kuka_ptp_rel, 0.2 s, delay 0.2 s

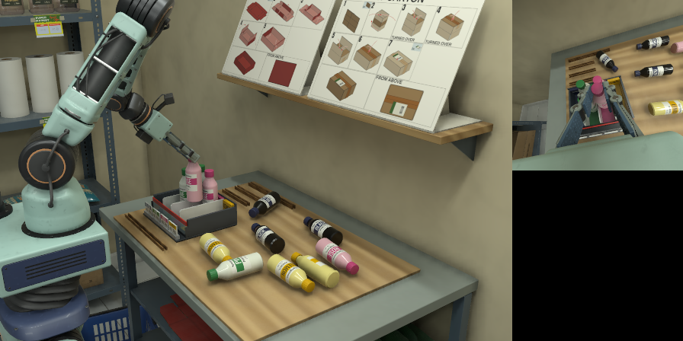R joints 22 35 76 137 -104 61 124, 458 221 227, 70 1 -71, 1 -100 0, 25. Torso joints 436. Base. Camera -231 -1136 726, 53 78 -34, 83 -56 -1

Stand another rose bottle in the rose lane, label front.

PTP_REL {A1 -2.92, A2 2.98, A3 -3.72, A4 0.37, A5 -3.96, A6 1.56, A7 3.11}
GRIP(0.0)
